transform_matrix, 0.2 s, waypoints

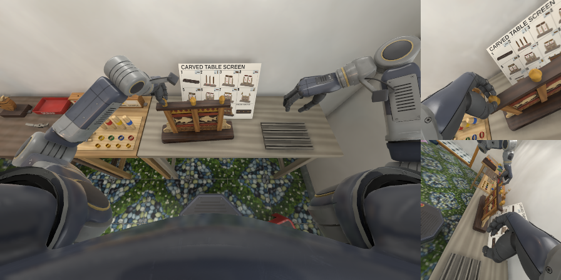R 437 -312 309, 2 9 -100, 17 98 9, 33, tips 14 23 124, 23 71 125, 6 71 125, -10 40 66, -21 39 60. L 506 189 280, 3 -1 -100, -100 -7 -3, 12, tips 14 -34 123, 23 -60 124, 5 -63 125, -10 -43 56, -22 -42 51. Base. Head 0 62. Camera 92 -3 708, 47 0 -88, 0 -100 0
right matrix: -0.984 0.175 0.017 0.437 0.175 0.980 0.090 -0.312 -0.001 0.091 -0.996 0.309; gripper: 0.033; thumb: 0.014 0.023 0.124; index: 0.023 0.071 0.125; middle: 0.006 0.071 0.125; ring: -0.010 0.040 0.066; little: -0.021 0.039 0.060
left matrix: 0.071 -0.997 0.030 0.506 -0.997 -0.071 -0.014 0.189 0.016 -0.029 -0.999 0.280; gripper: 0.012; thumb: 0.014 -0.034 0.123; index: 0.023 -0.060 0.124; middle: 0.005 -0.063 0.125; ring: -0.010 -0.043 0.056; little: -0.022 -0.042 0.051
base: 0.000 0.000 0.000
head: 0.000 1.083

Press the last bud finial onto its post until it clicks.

right matrix: -0.984 0.175 0.014 0.440 0.175 0.981 0.088 -0.311 0.001 0.089 -0.996 0.308; gripper: 0.032; middle: 0.006 0.070 0.125
left matrix: 0.072 -0.997 0.009 0.507 -0.997 -0.072 -0.012 0.188 0.013 -0.008 -1.000 0.276; gripper: 0.000; thumb: 0.016 -0.050 0.118; index: 0.022 -0.052 0.122; middle: 0.005 -0.054 0.122; little: -0.021 -0.042 0.051
